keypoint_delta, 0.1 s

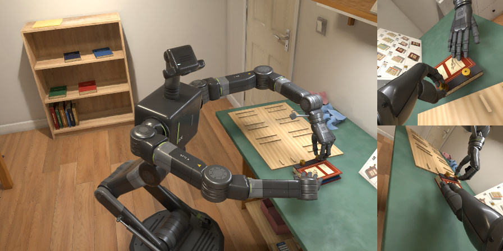R 392 962 1017, 10 97 21, 38 -23 89, 29, tips 55 104 74, 26 143 96, 5 153 102, -18 145 97, -40 123 85. L 500 895 1195, 0 100 0, -36 0 93, 13, tips 15 -32 124, 24 -61 125, 5 -60 125, -10 -42 57, -22 -42 51. Base. Camera 955, -3 51 86, 100 6 0

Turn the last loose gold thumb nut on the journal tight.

R501510504498497501487508475t501500500i500500500m500479518r500500500l500500500 L501501498512500490487500509t501489497i500503499m500503498r500501500l501501500 B500500500
